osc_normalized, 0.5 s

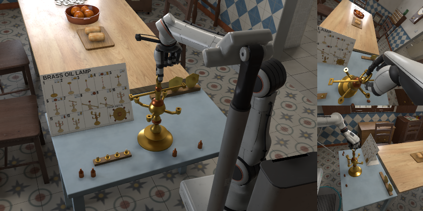R 551 177 1128, -11 6 -99, 93 -34 -13, 7, tips 18 44 176, 30 88 178, 8 57 91, -14 54 84, -30 54 77. Camera -686 578 1975, 75 -24 -62, -27 -96 5

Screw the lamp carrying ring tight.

[-0.006, 0.014, 0.002, 0.018, -0.004, -0.547, 0.96, 0.024, 0.024, -0.003, -0.014, 0.001, 0.001, 0.000, 0.000, 0.000, 0.000, 0.000, 0.000, 0.000, 0.000, 0.000]
